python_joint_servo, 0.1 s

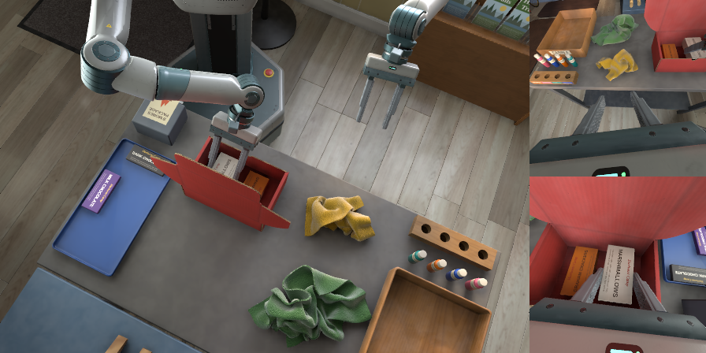R joints 99 1 -107 100 -114 93 127, 630 44 61, 54 -26 -80, -43 -90 0, 67. L joints 109 93 -94 132 -98 65 26, 517 447 185, 62 -17 -77, -26 -97 0, 60. Torso joints 560. Base. Camera 1079 112 1224, -35 4 -93, -1 100 5
right.servo_j([1.727, 0.014, -1.868, 1.749, -1.991, 1.626, 2.210])
right.gripper.move(0.067)
left.servo_j([1.896, 1.631, -1.647, 2.296, -1.715, 1.131, 0.454])
left.gripper.move(0.060)
torso.move(0.560)
base.move(0.000, 0.000, 0.000)

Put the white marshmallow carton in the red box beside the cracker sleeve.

right.servo_j([1.690, 0.010, -1.902, 1.738, -2.031, 1.602, 2.225])
right.gripper.move(0.066)
left.servo_j([1.896, 1.631, -1.647, 2.296, -1.714, 1.132, 0.454])
